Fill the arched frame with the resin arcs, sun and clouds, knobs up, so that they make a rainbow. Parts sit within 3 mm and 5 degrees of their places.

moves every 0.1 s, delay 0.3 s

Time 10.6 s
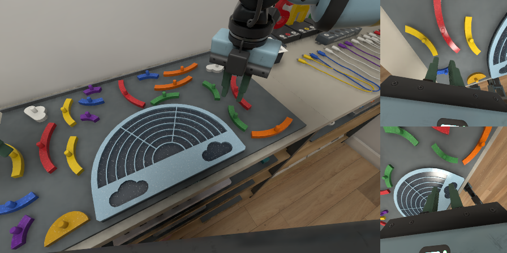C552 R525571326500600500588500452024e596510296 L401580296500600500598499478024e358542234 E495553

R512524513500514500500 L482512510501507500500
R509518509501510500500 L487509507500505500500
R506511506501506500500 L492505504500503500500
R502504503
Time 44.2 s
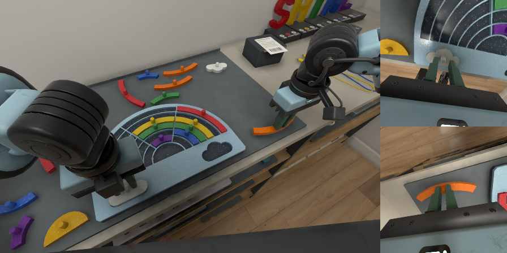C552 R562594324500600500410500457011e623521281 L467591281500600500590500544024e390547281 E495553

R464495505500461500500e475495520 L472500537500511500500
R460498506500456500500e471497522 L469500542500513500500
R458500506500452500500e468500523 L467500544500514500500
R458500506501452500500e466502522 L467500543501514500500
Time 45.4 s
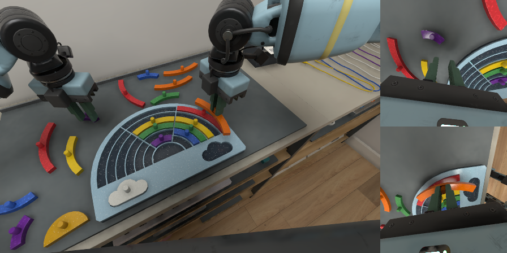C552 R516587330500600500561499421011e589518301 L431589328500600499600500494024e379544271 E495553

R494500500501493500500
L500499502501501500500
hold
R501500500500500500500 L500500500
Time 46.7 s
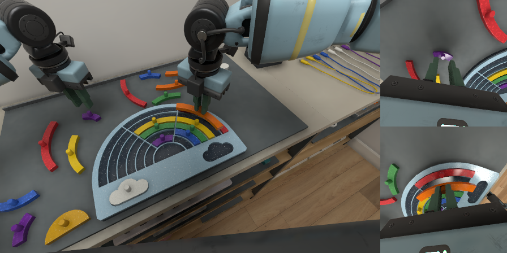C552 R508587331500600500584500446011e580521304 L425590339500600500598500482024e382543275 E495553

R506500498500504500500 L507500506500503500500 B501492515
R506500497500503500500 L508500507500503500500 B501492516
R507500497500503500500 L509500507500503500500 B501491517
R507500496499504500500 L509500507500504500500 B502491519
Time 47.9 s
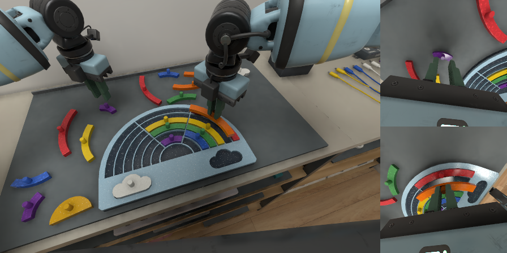C552 R517587327500600500574500433011e589520301 L436590347500600499594500467024e393543284 E495553

R508500494500505500500e507495496 L513500508500505500500 B502488524
R508500495500505500500 L513500507500504500500 B502488524
R508500494500505500500 L513500507500504500500 B502487524
R508500494500505500500 L513500506500505500500 B502488524
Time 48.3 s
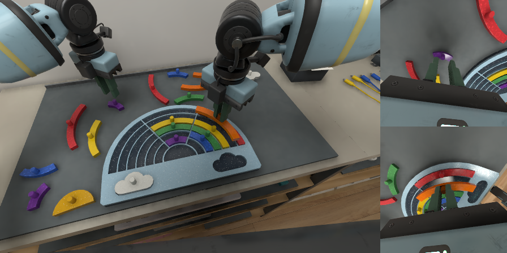C552 R521587324500600500568500427011e594519300 L442590351500600500591500459024e400543287 E495553

R508500494500505500500 L513500506500505500500 B502488523
R507500494499504500500 L513500506500505500500 B502489523
R507500493499504500500 L512501506500504500500e512496505 B502489522
R507500494500504500500 L512500505500504500500 B502489521
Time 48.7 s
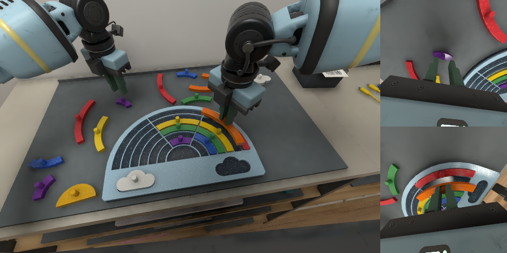C552 R524587322500600500563500422011e597518298 L448590354500600500588500453024e406543290 E495553

R506500494500504500500 L512500505500504500500 B502490520
R506499495500504500500 L511500504500504500500 B502491519
R505500495500503500500 L509500504500503500500 B502491517
R504500495500503500500 L508500503500503500500 B501492516
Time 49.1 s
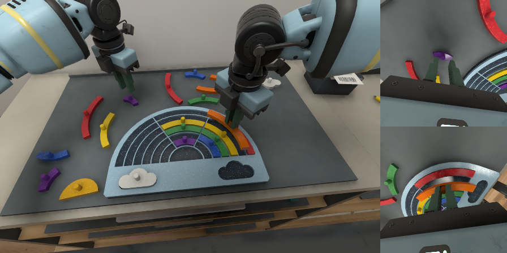C552 R527587319500600500559500419011e600518296 L452589356500600500585500448024e410542292 E495553

R505500496500503500500 L509500503501503500500 B501493515
R504499496500503500500 L508500502501503500500 B501493513
R503500497500502500500 L506500502500502500500 B501494511
R503500497500502500500 L506500502500502500500 B501495510
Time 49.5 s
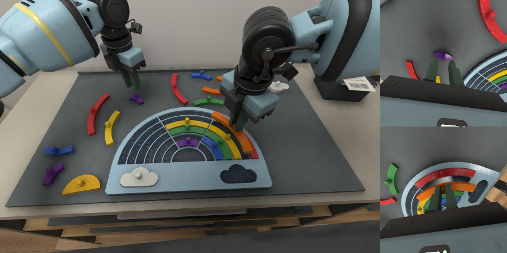C552 R529587317500600500554500416011e602518295 L456590358500600500583500444024e414541293 E495553

R502500497 L505500502 B501496508
R501500498500501500500 L503500501500501500500 B501497507
R501500499 L502500501 B500498505
L501500501
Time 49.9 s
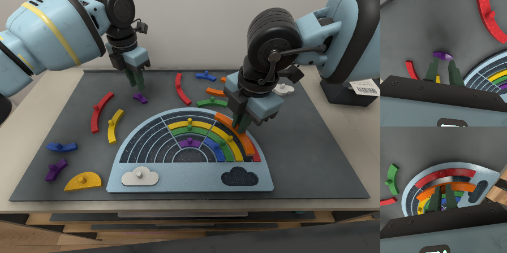C552 R531587315500600500551500414011e604518294 L459590359500600500581500441024e417541294 E495553

hold
hold
R500500500 L500500500
hold
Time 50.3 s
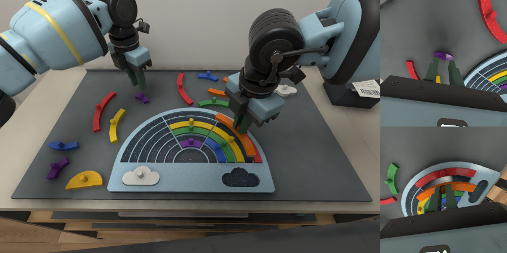C552 R531587315500600500551500414011e605518294 L460590359500600500580500440024e418541294 E495553

hold
R502508500 L500509499
R504517500 L499518499
R503519500 L499521500
R501516500 L500517500
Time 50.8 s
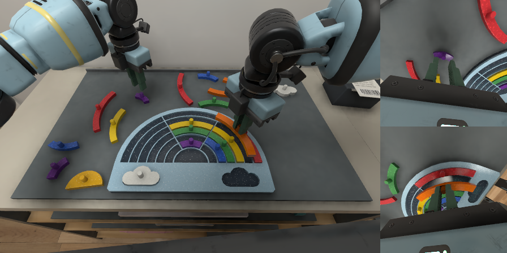C552 R531587315500600500551500414011e605518294 L460590359500600500580500440024e419541294 E495553

R500511499 L500512500
R500507500500500500513 L500508500500500500476
R500503500
hold
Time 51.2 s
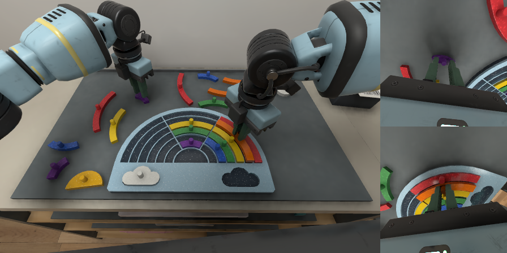C552 R532595315500600500551500414011e605522295 L460598359500600500580500440024e418545294 E495553

hold
R500498500 L500499500
R500490500 L500490500
R501483501 L501481499
R504484504501499500500 L504476495500501500500
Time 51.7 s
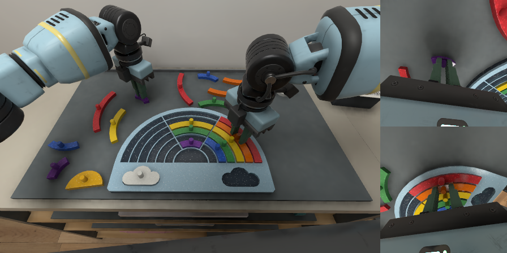C552 R532596315500600500551500414024e605523295 L460599359500600500580500440011e418546294 E495553

R509491509500498500500 L509478489500502500500
R517496519500495500500e510500494 L519482481500504500500
R525499527500493500500e512502493 L528489473500506500500e498495500
R533500534500491500500e514505492 L535495465500508500500e499497500
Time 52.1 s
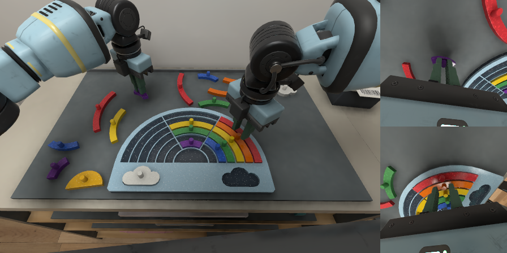C552 R533590316500600500551500414024e606521294 L461593358500600500580500440011e418544294 E495553

R537501539500490500500e513508493 L540498460499509500500
R538500540500490500500e509506495 L541500458499509500500
R538500540501489499500 L541500459499509500500
R538499541501489499500 L541500458500509500500
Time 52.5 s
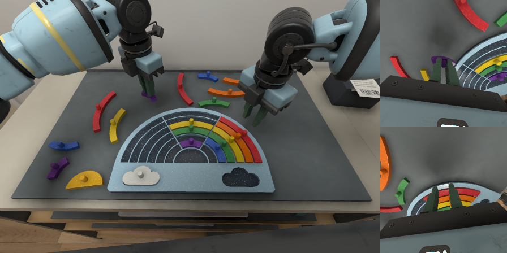C552 R543590327500600500559500420024e611522291 L472587347500600501575501433011e416541294 E495553

R538500541500489500500 L542501458500509500500
R538500541500489500500 L542501459499509500500
R537500540501489499500 L541500460499509500500e527499504
R533500536501490499500 L537500463500509499500e526498503
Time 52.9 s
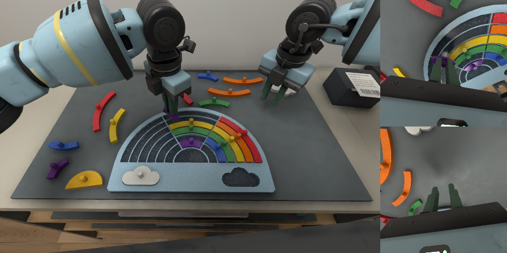C552 R560589344500600500571500430024e614524290 L490587329500600501565501424011e422542295 E495553

R528500531501492500500 L531500468500507499500
R520500522501494500500 L522500477499505500500
R512500514501496499500 L514500486499503500500
R505500507 L506500494
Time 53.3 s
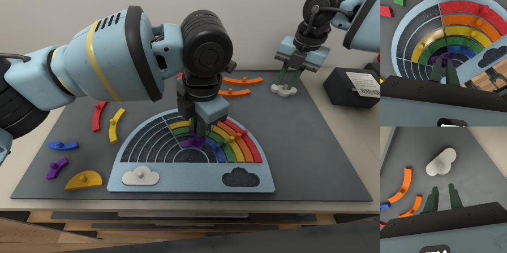C552 R575589361500600499581500442024e611527293 L507587312500600501554501416011e432542296 E495553

hold
R499500500500500500500
L500500500
R500501500 L500502500
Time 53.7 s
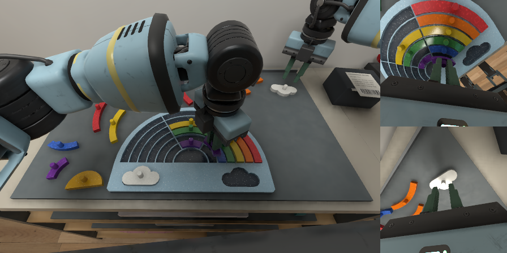C552 R581589368500600500585500447024e608529295 L514587305500600500550500413011e438543297 E495553

R500509500 L498509500
R500518500 L496517501
R500520500 L496519501
R500517500 L499516500
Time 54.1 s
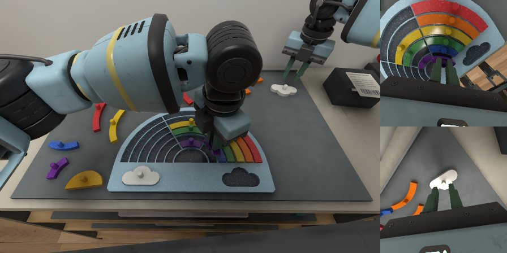C552 R581589368500600500585500447024e608529295 L514587305500600500550500413011e438543297 E495553

R500511500 L500511500
R500507500500500500476 L500507500501500500513
L500503500
hold
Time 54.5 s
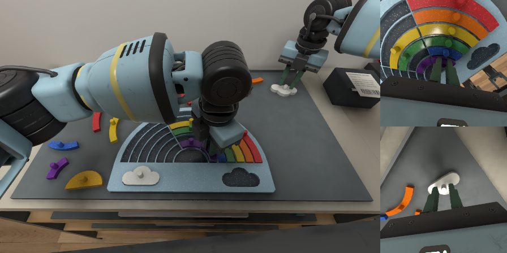C552 R581598368500600500585500447024e608533295 L513595305500600500550500413011e437548296 E495553

R500500500
R500498500 L500498500
R500490500 L500490500
R500481499500501500500e501487497 L499482500
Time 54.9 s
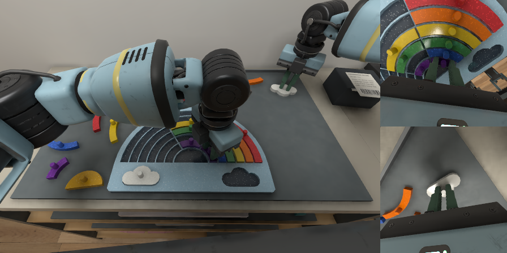C552 R581599368500600500585500447011e608533296 L513596305500600501550500413024e437548296 E495553

R497477494500505500500 L496482499500498500500
R493477489500511500500 L490488497500496500500
R486483479500522500500 L480495495499494500500
R480489470500531501500 L471498494499491500500
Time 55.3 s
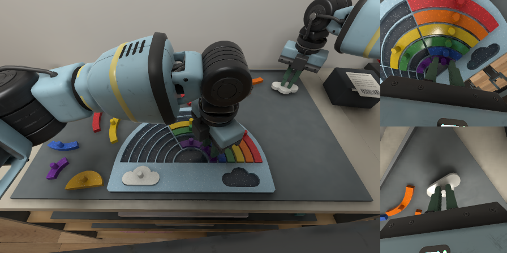C552 R581595368500600500584500446011e608531295 L513592305500600501550500413024e437546296 E495553

R477495464499537501500 L466500493500489500500e468500496
R476498463499540501500 L465500492500489500500e466499494
R475500462499541500500 L465501492500489500500e466500492
R475500462499541500500 L465500492500489500500
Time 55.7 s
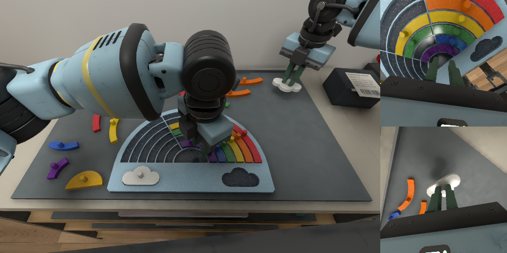C552 R576588359500600501565500424011e613526291 L505589303500600500558500418024e429546296 E495553

R475500461499541500500 L464501492499488501500
R475500462500541501500e504492494 L464500493499488501500
R475500462500541501500e502490495 L465500493500489500500
R475500462499541501500e500490497 L465500492500489500500
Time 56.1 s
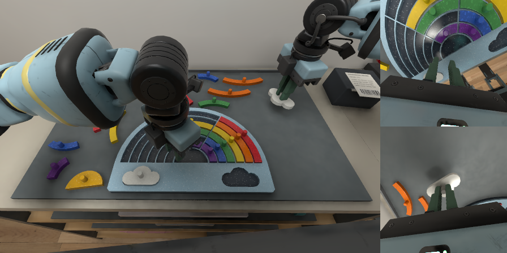C552 R565587343500600500510500401011e618523286 L490589300501600501570500429024e413546293 E495553

R475499462499541500500 L465500492500489500500
R475500462499541500500 L465500492500489500500
R475501462499541500500 L464500492500488500500
R475500462500541501500e490489504 L464500492500488501500
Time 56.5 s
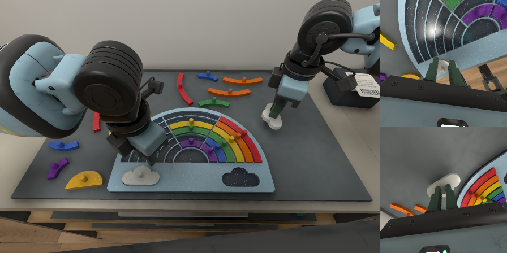C552 R555587326500600500452500412011e619519284 L474589296500600500582500442024e399546286 E495553

R475499462500541501500e486486505 L465500492499489501500
R476500462499541500500e484486507 L465500492499489500500
R476500463499540500500e480487509 L466500493500489500500
R477500464499539501500e478486508 L467500493500489500500
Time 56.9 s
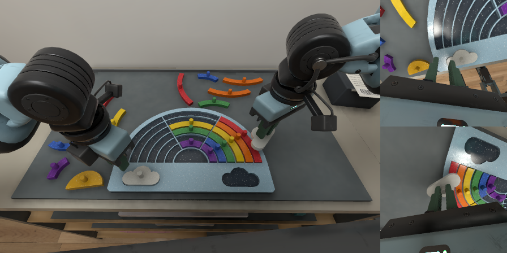C552 R543587307500600501407500462011e614514286 L457589293500600501591500459024e381547273 E495553

R482500471500531501500 L474500494500491500500
R488500481500521500500 L483500496500495500500
R494500491499511500500 L491500499500498501500
R498500497499504500500
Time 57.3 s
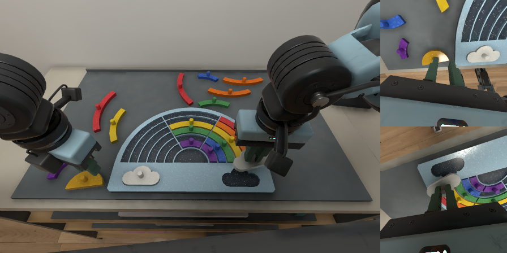C552 R533587292500600500402500519011e606508290 L443589289501600500597500475024e371546260 E495553

hold
hold
R500501500 L500502499
R499508500500501500500 L500510500
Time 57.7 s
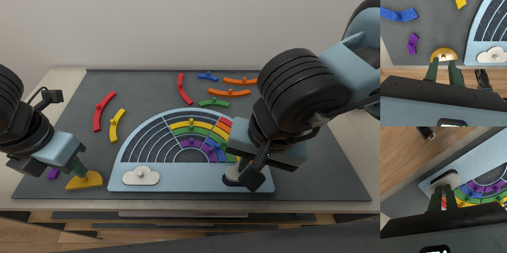C552 R530587288500600500405500532011e604507290 L439589289500600500598500478024e369546258 E495553

R499516500 L500518500
R499518500 L499521500
R499515500 L500518500
R500511500 L500512500500499499500
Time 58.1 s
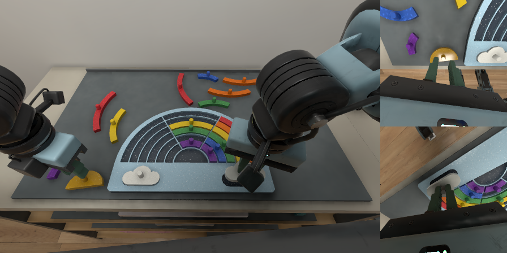C552 R530589288500600500406500533011e603509292 L439592289500600500598500478024e369548258 E495553

R500507500500500500513 L500508500500499499476
R500503500 L500504500500500500500
hold
hold
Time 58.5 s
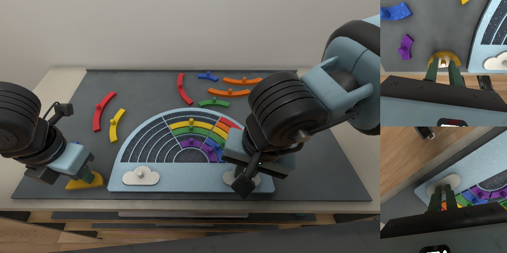C552 R530595288500600500406500533011e602511293 L439598288500600500598500478024e369550257 E495553

R500498500 L500499500
R500490500 L500491500
R500482501 L501481500e500488503
R501484507 L506477501
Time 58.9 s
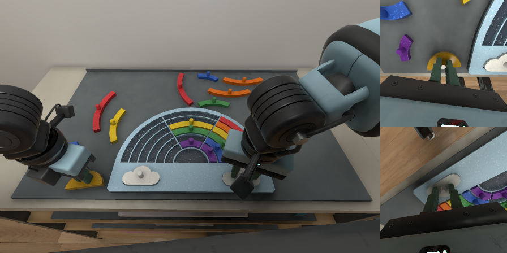C552 R530596288500600500406500533024e602512294 L439599289500600500598500478011e369551257 E495553

R501490516e503495496 L513477503500501500500
R502496532e503501499 L526482507500502500500
R503499546500501500500e503504501 L538487510500502500500
R504500558 L548494511499503500500
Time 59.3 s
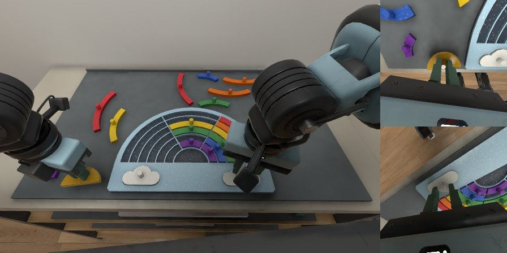C552 R530590290500600500406500533024e603509292 L441592289500600500598500478011e371546261 E495553

R504500566501501500500 L555498512500504500500
R504500569501501500500 L557500513500504500500
R505500569501501500500 L557500514500503499500
R504500569501501500500e477509514 L556500513500503499500
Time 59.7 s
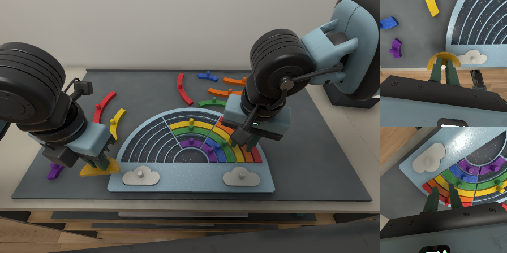C552 R531589308500600499406500534024e603511292 L455587292500600500597500475011e382545274 E495553

R503500569501501500500 L556499513501504499500
R503499562501501500500 L551499512501503500500e548494518
R503500553501501500500 L544500510500503500500
R502500538501501500500 L530500507
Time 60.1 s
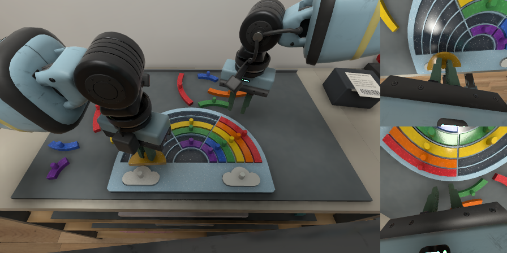C552 R533589337500600499407500536024e597516298 L480587298500600499595500470011e405546289 E495553

R500500523 L518500505
R499499511 L508500503
hold
hold
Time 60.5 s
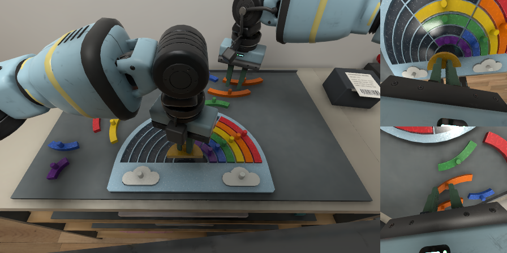C552 R534589360500600499407500537024e585522303 L499587302499600499594501466011e423544295 E495553

hold
R500510499 L501509500
R499519498 L502517500
R499522499 L501519500
